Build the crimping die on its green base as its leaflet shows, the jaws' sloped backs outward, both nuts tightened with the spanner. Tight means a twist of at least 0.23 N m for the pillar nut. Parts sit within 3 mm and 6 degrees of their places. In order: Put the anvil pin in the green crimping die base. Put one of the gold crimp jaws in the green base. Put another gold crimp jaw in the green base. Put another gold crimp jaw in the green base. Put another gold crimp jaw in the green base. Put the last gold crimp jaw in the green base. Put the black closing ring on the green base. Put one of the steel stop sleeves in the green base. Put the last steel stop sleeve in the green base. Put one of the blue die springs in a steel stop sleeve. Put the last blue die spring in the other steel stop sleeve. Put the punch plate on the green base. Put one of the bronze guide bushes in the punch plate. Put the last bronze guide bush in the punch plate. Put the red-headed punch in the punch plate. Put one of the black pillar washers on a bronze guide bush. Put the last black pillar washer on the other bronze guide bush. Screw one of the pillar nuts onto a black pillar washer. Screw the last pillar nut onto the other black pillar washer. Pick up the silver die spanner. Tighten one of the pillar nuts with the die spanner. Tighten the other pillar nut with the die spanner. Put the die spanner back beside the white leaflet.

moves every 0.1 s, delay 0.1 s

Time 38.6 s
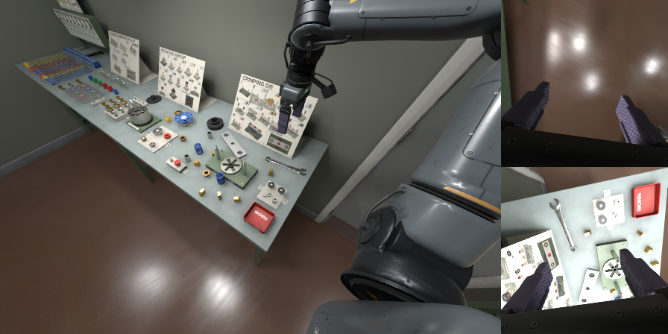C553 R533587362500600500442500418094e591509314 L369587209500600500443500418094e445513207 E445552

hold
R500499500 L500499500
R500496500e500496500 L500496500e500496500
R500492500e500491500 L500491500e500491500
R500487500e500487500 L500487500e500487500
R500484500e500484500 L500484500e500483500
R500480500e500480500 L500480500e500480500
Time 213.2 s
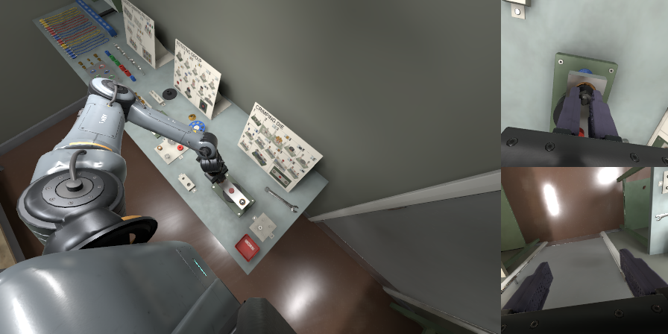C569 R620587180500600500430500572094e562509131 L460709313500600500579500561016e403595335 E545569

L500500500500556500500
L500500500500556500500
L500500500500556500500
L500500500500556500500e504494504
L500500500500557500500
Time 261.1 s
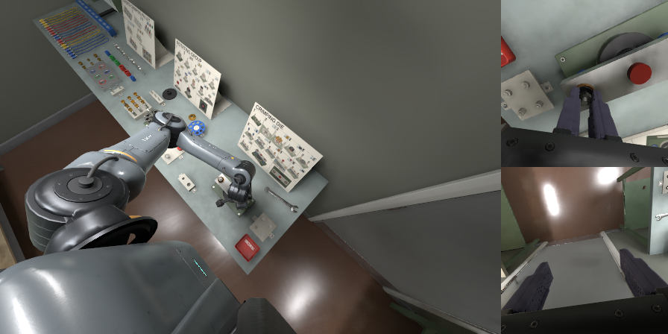C569 R620587180500600500430500572094e562509131 L487709284500600500486500599016e431620328 E545569

L500500500500541500500
L500500500500550500500e509490506
L500500500501554500500
L500500500501555500500
L500500500500555500500
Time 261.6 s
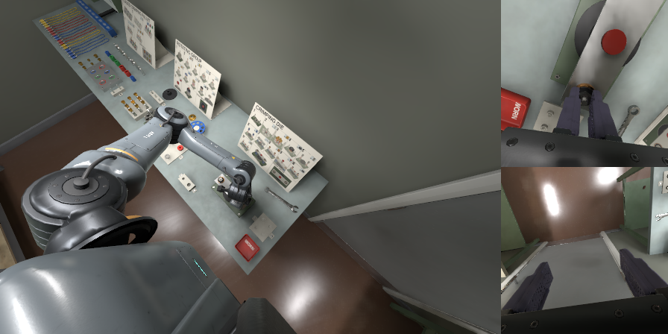C569 R620587180500600500430500572094e562509131 L487710284500600500560500580016e434616330 E545569

L500500499500555500500
L500500499500555500500
L500500499500555500500e511490505
L499500499500555500500
L499500499500555500500
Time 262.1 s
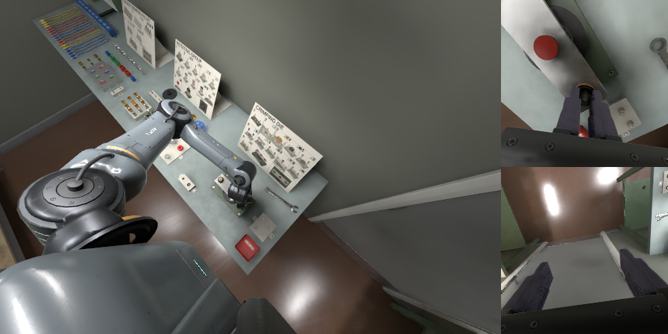C569 R620587180500600500430500572094e562509131 L487710284500600500599500487016e438612333 E545569

L499500499500555500500
L499500499500555501500
L498500499501555500500e512489504
L498500500500554500500
L498500500500555501500
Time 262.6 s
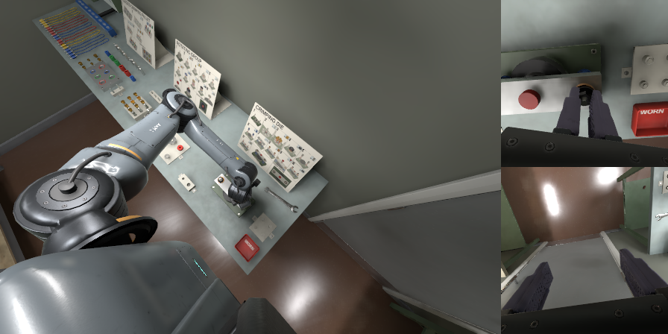C569 R620587180500600500430500572094e562509131 L488710284501600500539500408016e443607335 E545569

L498500500500555501500
L498500500500555501500
L498500501501553501500e514487503
L498500501501545500500
L498499501500535501500
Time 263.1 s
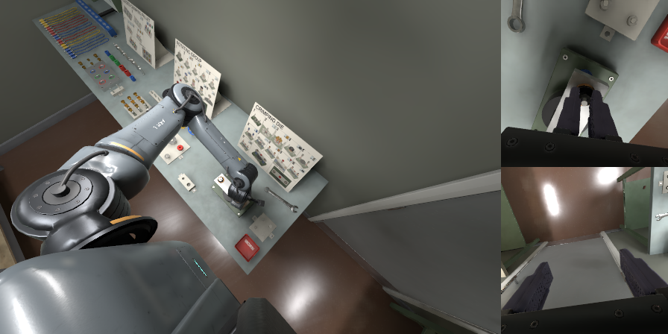C569 R620587180500600500430500572094e562509131 L488710284500600500440500420016e450601336 E545569

L498499501500520501500
hold
hold
L499499501501500500510
L499499501501500500509
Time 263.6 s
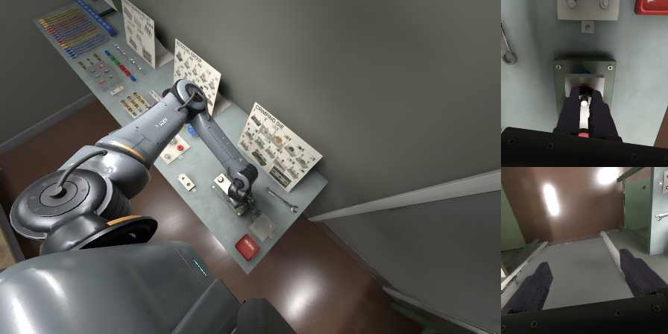C569 R620587180500600500430500572094e562509131 L487710284500600499417500444016e452599337 E545569

hold
hold
L500500501
hold
L500499500
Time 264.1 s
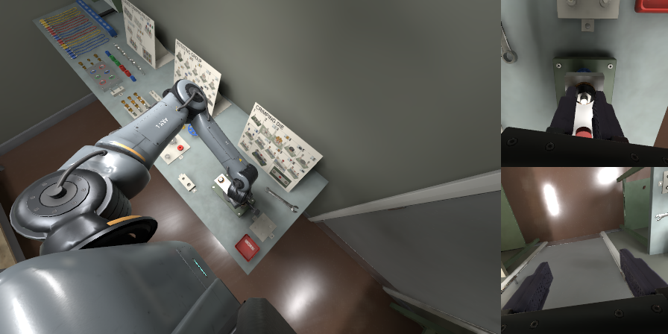C569 R620587180500600500430500572094e562509131 L487710284500600500417500444025e452599337 E545569

L500491500
L503484500500500500503
L516485500500498500500
L531490499500495500506
L542500500500494500500
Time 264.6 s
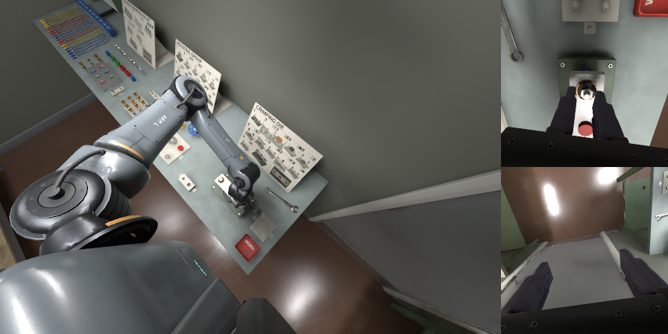C569 R620587180500600500430500572094e562509131 L490704284500600500418500443025e454596337 E545569

L546509500500493501508
L548514499500493500500
L548515499500493500510
L548515500500493500500
L549515500500493499500
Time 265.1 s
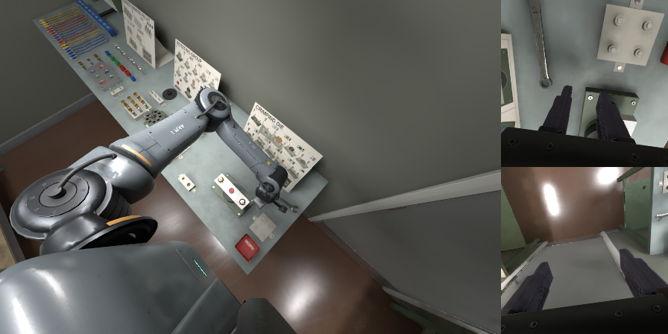C569 R620587180500600500430500572094e562509131 L515709284499600500426500433035e471600328 E545569

L548515500500494499500
L547515500500494500504
L546515499500493500500
L543515499500493499500
L530514500
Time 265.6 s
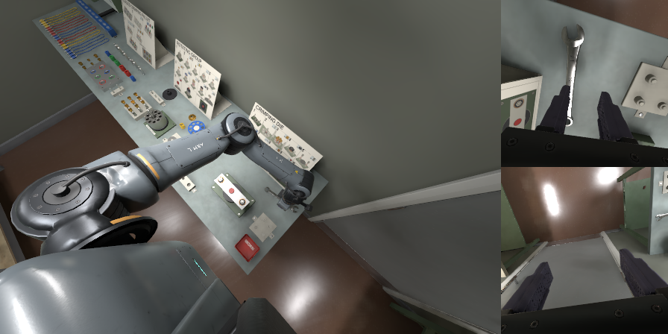C569 R620587180500600500430500572094e562509131 L541718283499600500435499424039e488607312 E545569

L517513501501498499500
L507508501
hold
L500500502500500500500
hold
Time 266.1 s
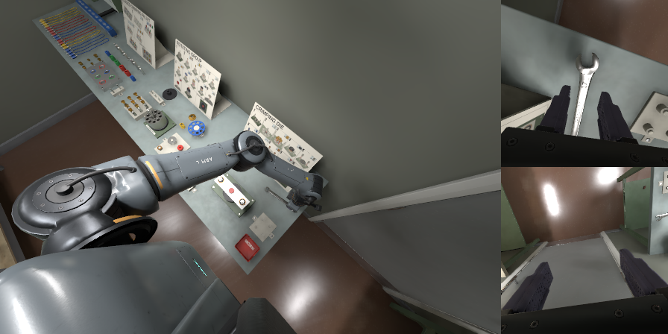C569 R620587180500600500430500572094e562509131 L551723283500600500439500421039e494610302 E545569

L500500500
L500501500
L497505502
L493511505500499500495
L489516508
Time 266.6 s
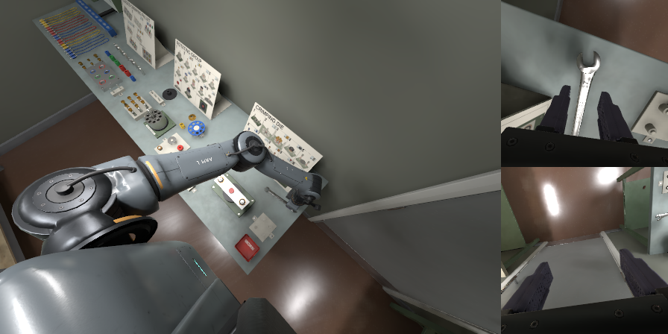C569 R620587180500600500430500572094e562509131 L550724283500600500439500421039e494610302 E545569

L487519509500499500493
L488519508
L491518506
L495514503
L499510501
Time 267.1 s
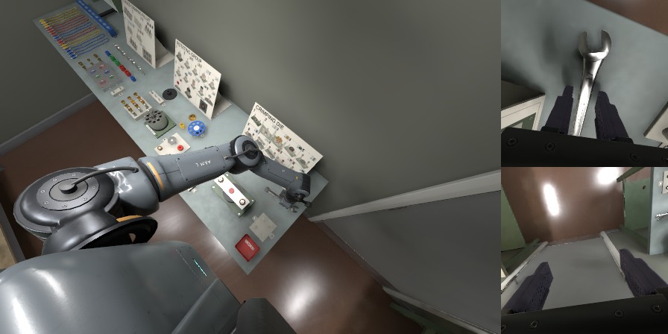C569 R620587180500600500430500572094e562509131 L544734288500600500440500420032e490615302 E545569

L501506500
L500503500500500500475
hold
hold
hold
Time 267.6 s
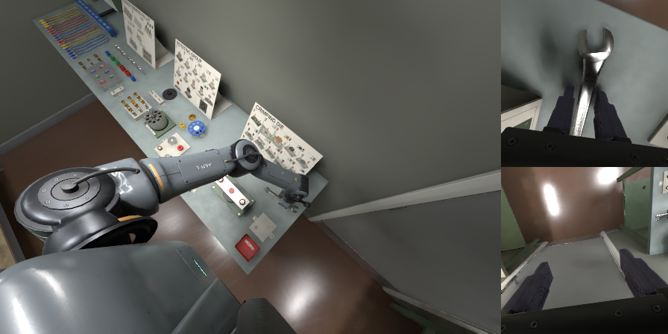C569 R620587180500600500430500572094e562509131 L544737288500600500440500420023e490617300 E545569

hold
hold
L500499500
L500493500500499500500
L498484501500498500500
L490474501500492500500
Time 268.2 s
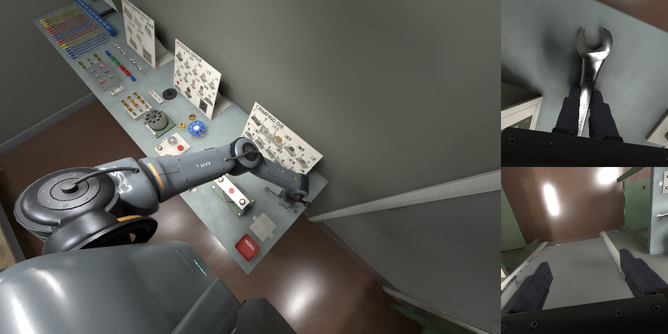C569 R620587180500600500430500572094e562509131 L544734288500600500441500420018e490617301 E545569

L481466499500484500500
L474461499500479500500
L471460500500477500500
L470460500500475501500
L468461499499473501500
